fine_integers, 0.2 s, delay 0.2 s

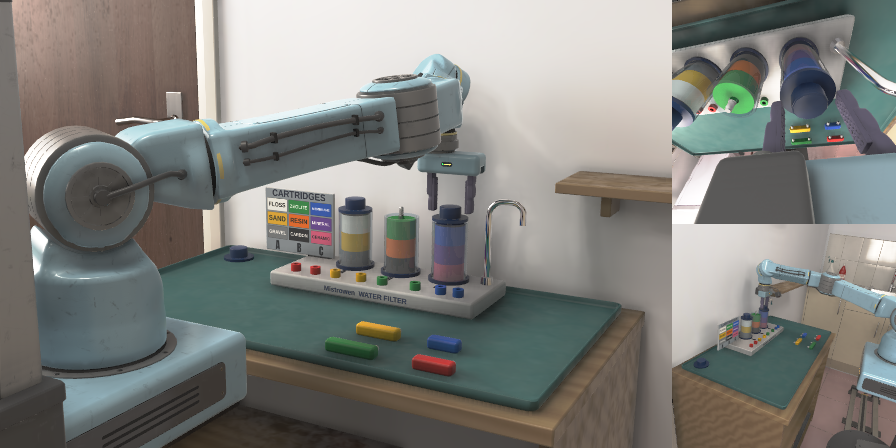R 743 -83 165, 1 0 -100, 6 -100 0, 52. Base. Camera -558 -664 445, 84 50 -22, 51 -86 0
74285,-8330,16456,-31366,-883,-100,5168,0,0,0

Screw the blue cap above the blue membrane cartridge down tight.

73012,-9009,16139,-29760,-10148,-157,5168,3,-6,0
